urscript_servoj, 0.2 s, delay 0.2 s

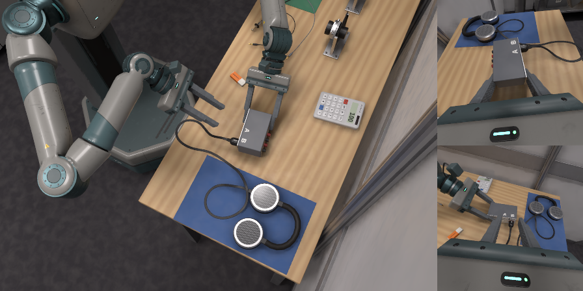R joints 72 48 -72 140 -143 90 -106, 606 -181 173, 75 12 -64, 16 -99 0, 47. L joints 74 21 -84 81 -83 46 -32, 699 -92 39, 11 -71 -69, -99 -15 0, 75. Torso joints 642. Camera 925 -605 1213, -24 30 -92, 88 46 -8
servoj([1.2638, 0.8457, -1.2483, 2.4348, -2.4921, 1.5719, -1.8450]) # right
rq_move(162) # right
servoj([1.2864, 0.3706, -1.4676, 1.4074, -1.4424, 0.7944, -0.5564]) # left
rq_move(106) # left
set_torso([0.642])

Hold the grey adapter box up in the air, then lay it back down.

servoj([1.2344, 0.7999, -1.2749, 2.3296, -2.5499, 1.5107, -1.8776]) # right
servoj([1.3604, 0.4012, -1.4088, 1.4051, -1.3691, 0.8765, -0.5763]) # left
rq_move(126) # left
